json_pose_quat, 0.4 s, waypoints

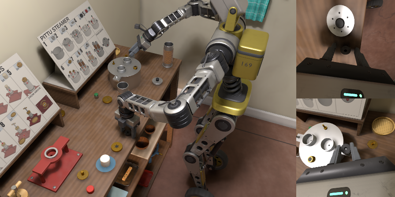R 558 -38 127, 61 37 -70, 51 -86 0, 28. L 356 423 16, 0 1 -100, -97 25 0, 58. Base. Camera -80 1208 1051, 29 -68 -68, -92 -40 1
{"right": {"position": [0.558, -0.038, 0.127], "rotation": [0.103, -0.889, -0.246, -0.373], "gripper": 0.028}, "left": {"position": [0.356, 0.423, 0.016], "rotation": [0.002, -0.613, 0.790, 0.002], "gripper": 0.058}, "base": [0.000, 0.000, 0.000]}

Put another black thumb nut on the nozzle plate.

{"right": {"position": [0.557, -0.038, 0.125], "rotation": [0.104, -0.889, -0.247, -0.371], "gripper": 0.000}, "left": {"gripper": 0.018}}
